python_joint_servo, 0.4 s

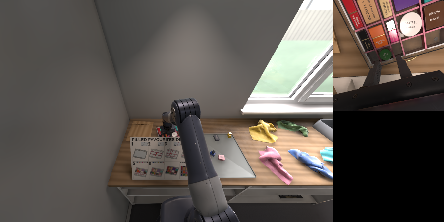R joints -15 60 70 0 49 2, 582 138 85, 1 0 -100, 21 -98 0, 38. Torso joints 589. Base. Camera 27 154 825, 77 -1 -64, -1 -100 0
arm.servo_j([-0.257, 1.052, 1.230, -0.001, 0.851, 0.042])
arm.gripper.move(0.038)
torso.move(0.589)
base.move(0.000, 0.000, 0.000)

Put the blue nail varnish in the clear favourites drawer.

arm.servo_j([-0.082, 0.984, 1.286, 0.000, 0.871, 0.171])
arm.gripper.move(0.035)
